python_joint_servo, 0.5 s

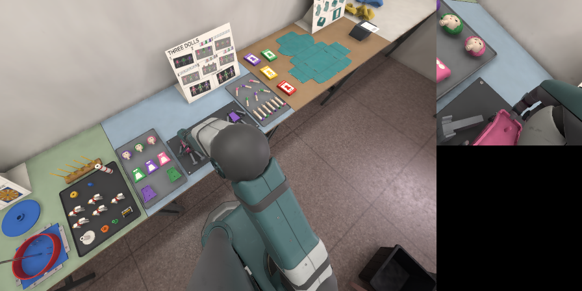R joints -89 48 103 -8 0, 51 598 856, 0 1 -100, 0 100 1, 43, tips 14 7 124, 15 85 125, 6 45 63. Torso joints 673. Base. Head 53 66. Camera -25 221 1601, 24 33 -91, 80 -60 0
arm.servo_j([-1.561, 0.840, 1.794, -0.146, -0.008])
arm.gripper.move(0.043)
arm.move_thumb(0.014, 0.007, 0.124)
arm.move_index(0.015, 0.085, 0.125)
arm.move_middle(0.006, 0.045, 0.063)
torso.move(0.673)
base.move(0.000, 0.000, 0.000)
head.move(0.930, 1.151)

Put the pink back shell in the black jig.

arm.servo_j([-1.562, 0.857, 1.791, -0.163, -0.006])
arm.gripper.move(0.027)
arm.move_thumb(0.014, 0.022, 0.123)
arm.move_index(0.016, 0.071, 0.124)
head.move(0.929, 1.150)
